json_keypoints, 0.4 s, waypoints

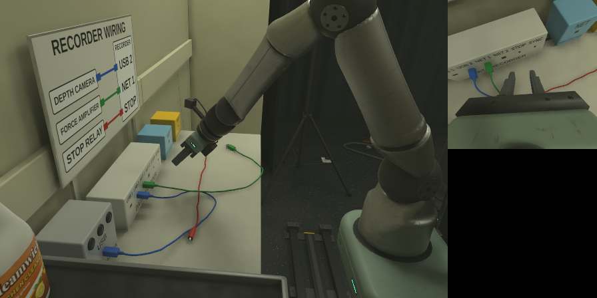R 569 -186 97, 65 -19 -74, -28 -96 1, 31. Base. Camera 367 643 537, 9 -90 -44, -99 -10 2
{"arm": {"points": [491.6, -162.8, 185.8, 576.3, -161.5, 97.1, 562.2, -210.2, 97.5]}, "base": [0.0, 0.0, 0.000]}

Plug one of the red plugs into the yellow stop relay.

{"arm": {"points": [480.3, -271.6, 190.3, 557.4, -311.0, 103.4, 522.8, -348.0, 104.3]}, "base": [0.0, 0.2, 0.000]}
